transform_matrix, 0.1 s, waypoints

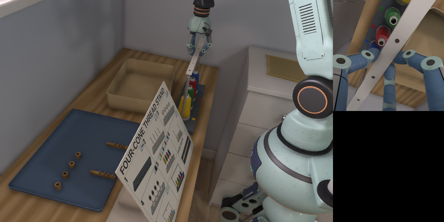R 389 -290 283, -3 1 -100, 100 0 -3, 18, tips 0 -23 147, 12 8 144, -10 8 145. Base. Camera 291 730 751, 14 -78 -61, -96 -25 10
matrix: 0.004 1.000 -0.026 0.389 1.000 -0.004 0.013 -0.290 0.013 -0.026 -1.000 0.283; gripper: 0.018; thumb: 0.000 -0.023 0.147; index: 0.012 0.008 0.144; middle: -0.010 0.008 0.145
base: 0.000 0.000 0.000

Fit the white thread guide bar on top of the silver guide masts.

matrix: 0.004 1.000 -0.026 0.389 1.000 -0.004 0.013 -0.290 0.013 -0.026 -1.000 0.275; gripper: 0.003; thumb: 0.000 -0.013 0.143; index: 0.012 0.004 0.143; middle: -0.008 0.000 0.142
